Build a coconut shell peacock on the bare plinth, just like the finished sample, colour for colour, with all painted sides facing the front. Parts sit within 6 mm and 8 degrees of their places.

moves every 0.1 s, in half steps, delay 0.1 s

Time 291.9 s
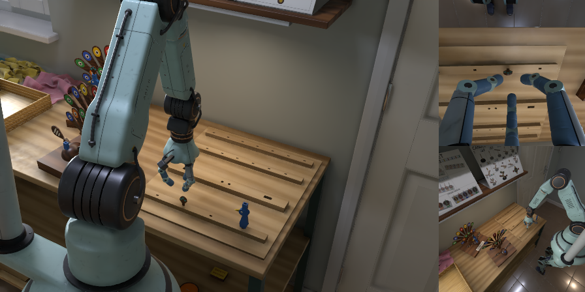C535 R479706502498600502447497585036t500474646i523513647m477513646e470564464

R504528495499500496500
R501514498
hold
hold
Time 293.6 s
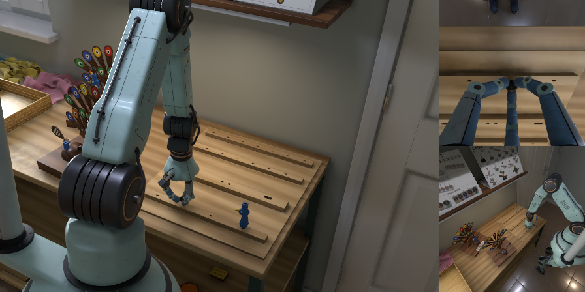C535 R479718501501600502447499585011t500487646i510506647m487508647e472573473

R500502500t500505500i495497500m504497500
Rt500505500i495497500m504498500
Rt500505500i499500500m500500499
Rt500501499i497499498m503499498
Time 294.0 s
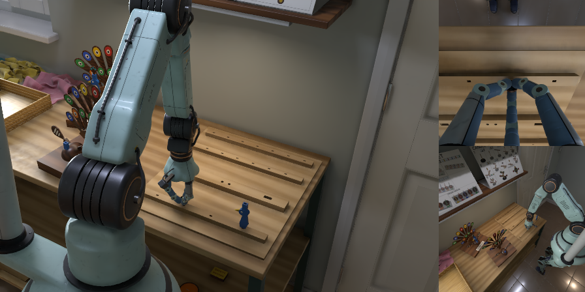C535 R479718501501600502447499585004t500491647i507504648m489506648e472573473

Rt500509494i487493491m514492492
Rt500517489i477486482m524486484
R500496500t500522485i471484475m529483477
R500492500t500521486i472484476m528484478
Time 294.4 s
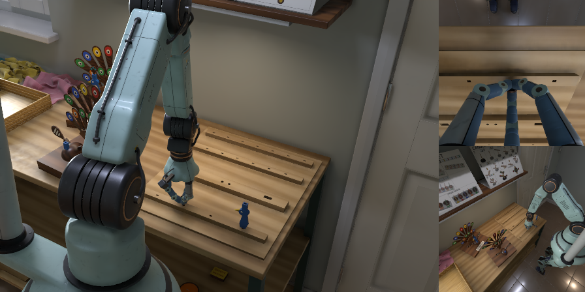C535 R479718501501600502447499585000t500493646i505502646m490506646e472573473

R500484500
R500476500i473485477
R501466498
R500460500
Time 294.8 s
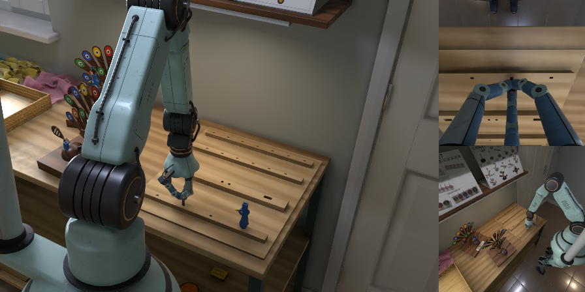C535 R479714501501600502447499585000t500494645i505502646m491506646e471571471

R500466500
R500476500
R500486500
hold
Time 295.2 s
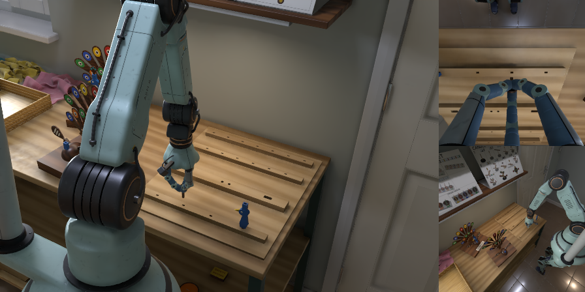C535 R479707501501600502447499585000t500494645i505502646m491506646e470565466

hold
hold
R503482499
R509462497
R527442488
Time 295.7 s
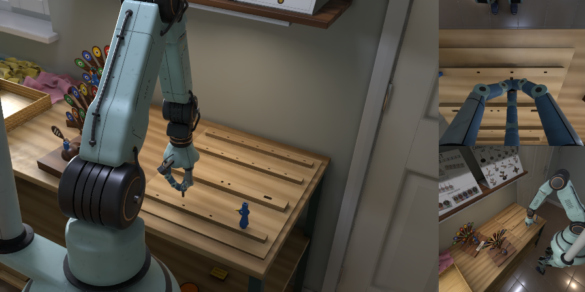C535 R479705501501600502447499585000t500494645i505502646m491506646e470564464

R547432477
R567430469500504500500
R579436463497506501500
R587448459497508501500
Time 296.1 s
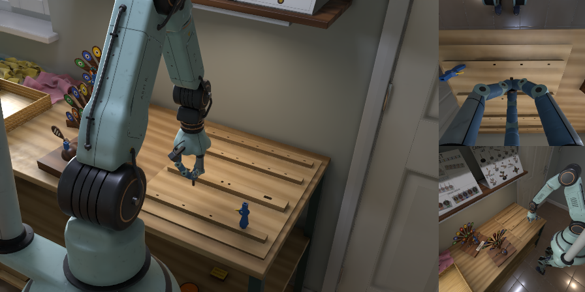C535 R489692496501600503448498585000t500494645i505502646m491506646e471556452

R592462456497508501500
R596478455497506501500
R594492455497506501500
R577514462
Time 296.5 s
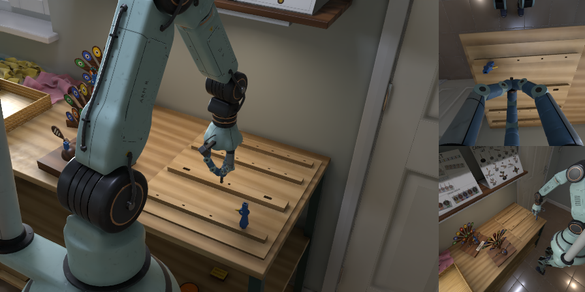C535 R511682485499600501453498588000t500494645i505502646m491506646e478553442

R557530472
R533532483
R513524494
R503514499
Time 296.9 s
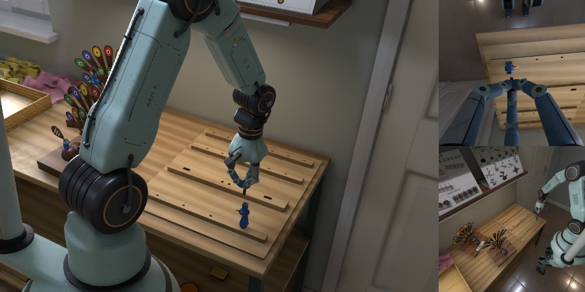C535 R521687480498600501454499589000t500494645i505502646m491506646e484556443

R500506500501500498500
hold
hold
hold
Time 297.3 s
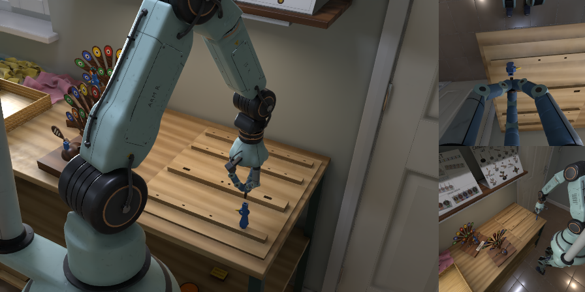C535 R522689480499600501454499589000t500494645i505502646m491506646e485556444

R500502500
R501508498
R501512498501502498500
R501512498
R501510498
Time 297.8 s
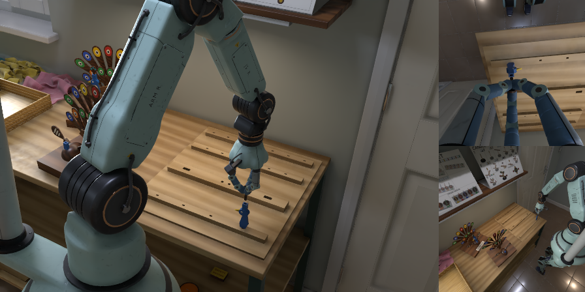C535 R522691480500600501455499589000t500494645i505502646m491506646e486557445

R500510500
R500508500
R500506500
R500506500
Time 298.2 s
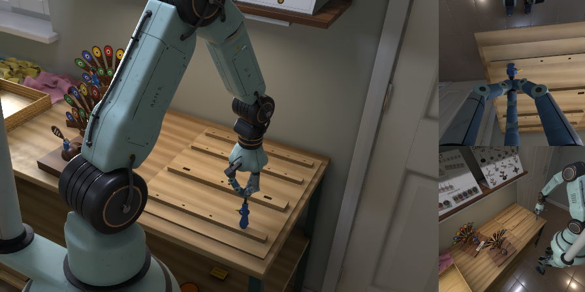C535 R522693480500600501455499589000t500494645i505502646m491506646e487558446

R500506500
R500506500
R498508499
R498508499
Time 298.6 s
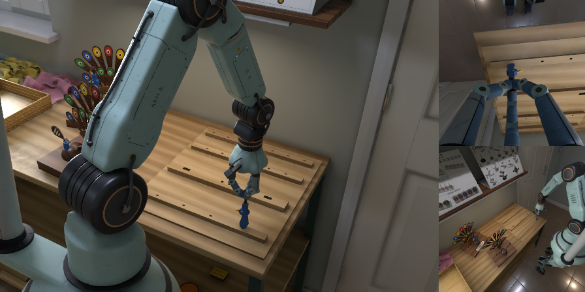C535 R522694480500600501455499589000t500494645i505502646m491506646e488559446

R500508500
R500510500
R500510500
R500508500
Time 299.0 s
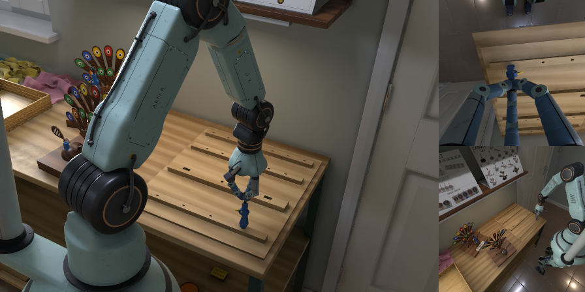C535 R522696480500600501455499589000t500494645i505502646m491506646e489560448

R501508498
R501508498
R500504500
R500500500
